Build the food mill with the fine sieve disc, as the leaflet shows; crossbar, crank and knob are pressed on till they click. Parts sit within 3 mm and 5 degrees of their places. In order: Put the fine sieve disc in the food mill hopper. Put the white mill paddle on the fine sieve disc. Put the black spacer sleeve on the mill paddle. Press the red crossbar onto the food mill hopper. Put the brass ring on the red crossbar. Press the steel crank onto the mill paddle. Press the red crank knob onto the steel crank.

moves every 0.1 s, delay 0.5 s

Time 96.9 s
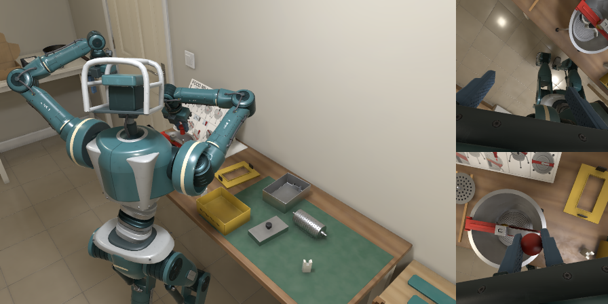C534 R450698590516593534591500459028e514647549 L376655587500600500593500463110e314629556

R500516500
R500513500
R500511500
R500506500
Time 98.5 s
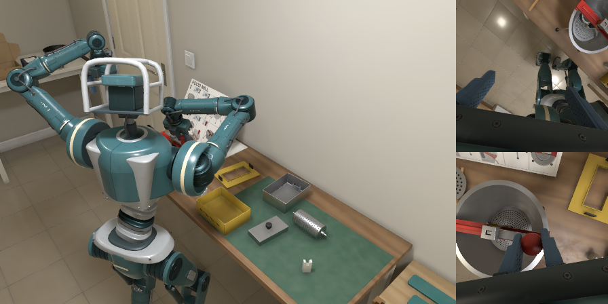C534 R450711589516592535591500459028e514653551 L376655587500600500593500463110e314629556

R500503501e499497499
R500499501
R500496500
hold
hold
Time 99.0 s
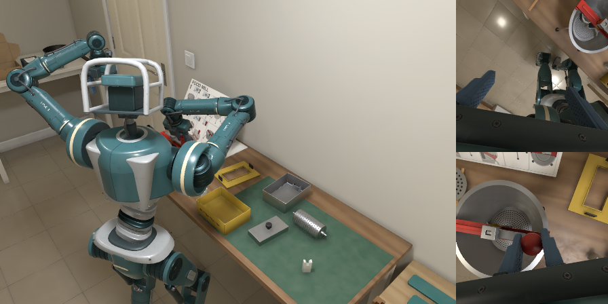C534 R450711589516592536591501459028e514654551 L376655587500600500593500463110e314629556

hold
hold
R500500500
R500502500501500500514
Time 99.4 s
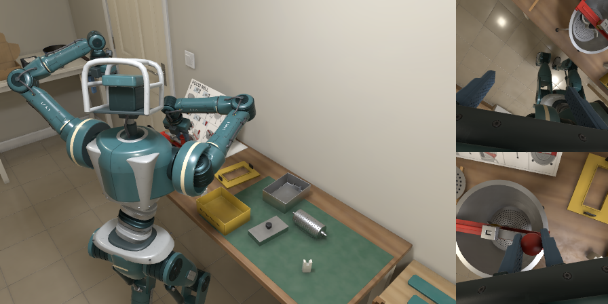C534 R450711590516593534591500459028e514652551 L376655588500600500593500463110e314629556

hold
hold
R500501500
R500499500
R500492500
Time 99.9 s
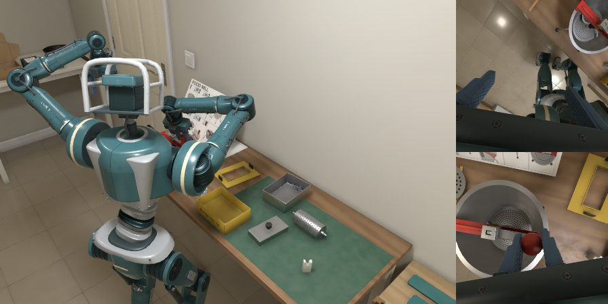C534 R450711590516593534591499459032e514652551 L376655587500600500593500463110e314629556

R500483500
R500473499499500501500
R499464498497500502540
R497460494490500505540
R495459488482500508540
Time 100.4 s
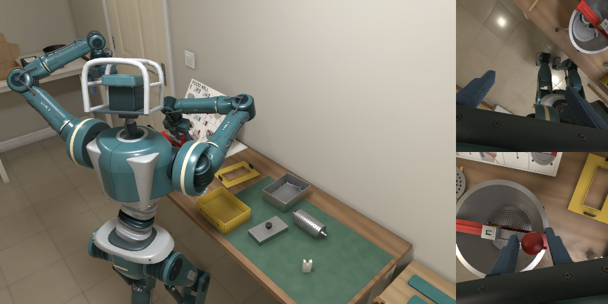C534 R450711590516593534591500459042e514652551 L376655587500600500593500463110e314629556

R493462484480500509540
R492467482481500508540e494489498
R494475485487500505540e494483494
R496483490494500502537e496486494
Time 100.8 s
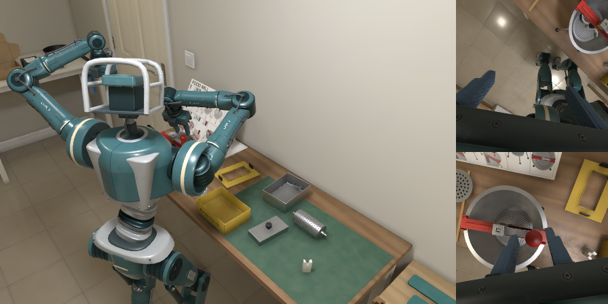C534 R450700589514593533591500459042e514648549 L376655587500600500593500463110e314629556

R498492495498500501500
hold
hold
hold
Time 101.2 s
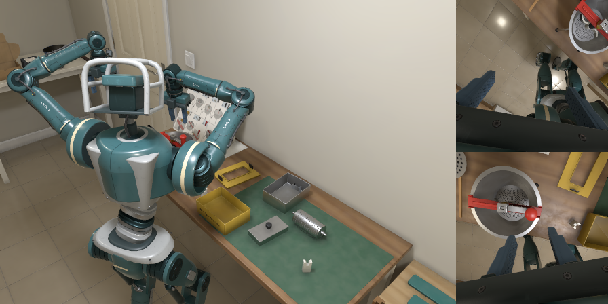C534 R447683583502600506591500459054e512643548 L376655587500600500593500463110e314629556

hold
hold
hold
hold
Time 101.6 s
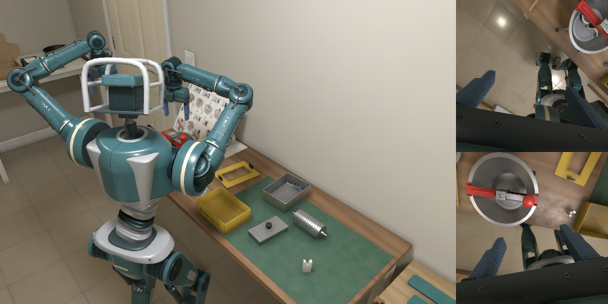C534 R446678580500600500591500459090e511640546 L376655587500600500593500463110e314629556

hold
hold
hold
hold
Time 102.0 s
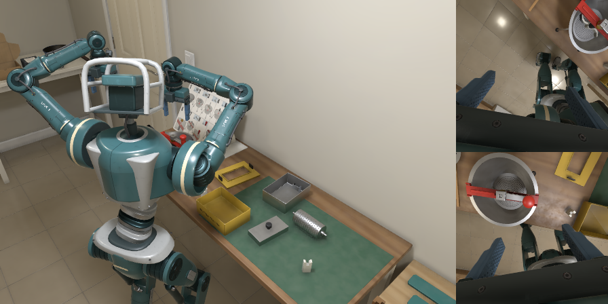C534 R446678580500600500591500459091e511640546 L376655587500600500593500463110e314629556

hold
hold
hold
hold
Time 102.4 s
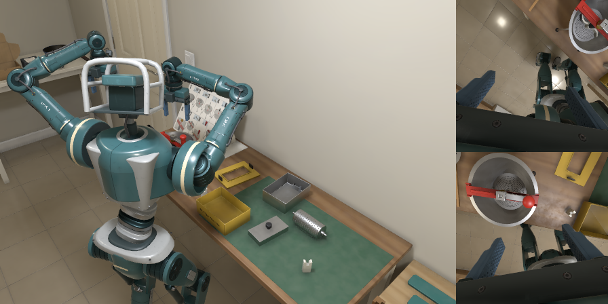C534 R446678580500600500591500459091e511640546 L376655587500600500593500463110e314629556

done
